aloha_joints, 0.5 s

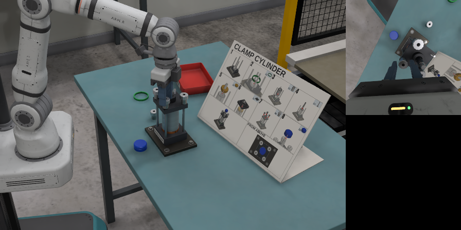R joints 17 7 100 0 72 -165, 492 -136 192, 0 0 -100, 54 84 0, 35. Torso joints 390. Camera 336 -1386 1027, 12 81 -58, 99 -14 0
[0.305, 0.130, 1.750, 0.000, 1.263, -2.877, 0.32, 0.390]

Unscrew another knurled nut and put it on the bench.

[0.305, 0.131, 1.750, 0.001, 1.262, -2.450, 0.32, 0.390]
